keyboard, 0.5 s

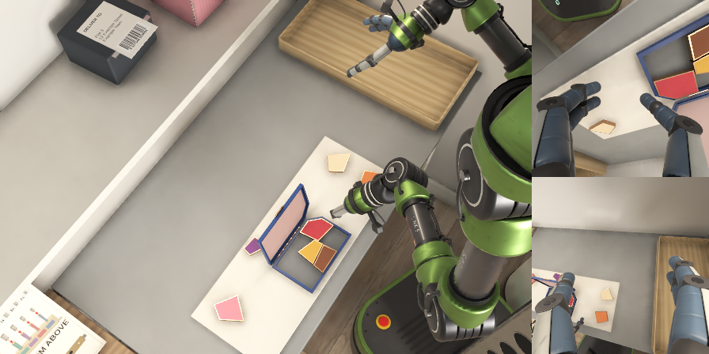R 186 1102 862, -68 70 21, 35 7 93, 126, tips 0 -75 146, 12 74 147, -12 74 147. L 177 1404 597, -11 97 20, -94 -3 -35, 54, tips 0 36 145, 12 -35 146, -12 -35 146. Base. Camera 1457, -2 90 44, 100 3 0

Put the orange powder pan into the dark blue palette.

L> d40 f2 w73 k12 e23 l2
